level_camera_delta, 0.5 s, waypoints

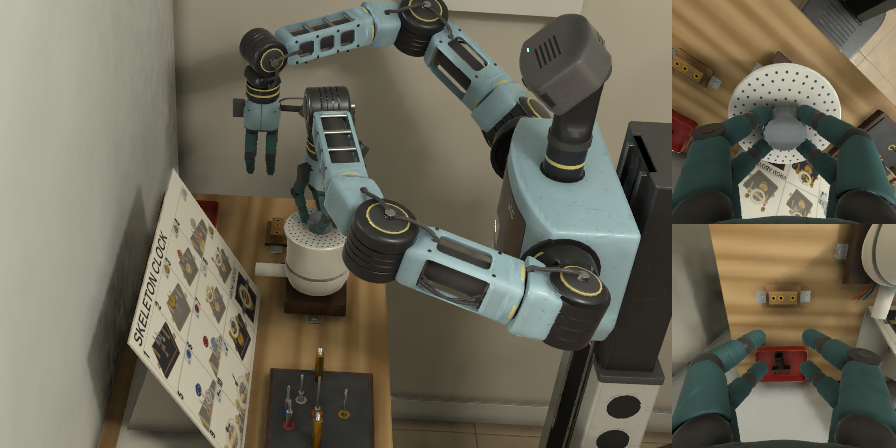R -74 1038 1601, 0 100 0, -1 0 -100, 34, tips 18 -25 131, 19 25 131, -19 25 131, -19 -25 131. L 38 1040 1427, 1 100 0, 59 0 -81, 21, tips 19 19 130, 19 -18 130, -19 -19 130, -19 20 130. Base. Camera 1214, 4 59 80, 100 -6 0

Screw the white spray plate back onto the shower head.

R500501500500501501499i500500500m500499500r500501500 L500499501500506500522t499512501i500489501m500489501r500511501 B500500500
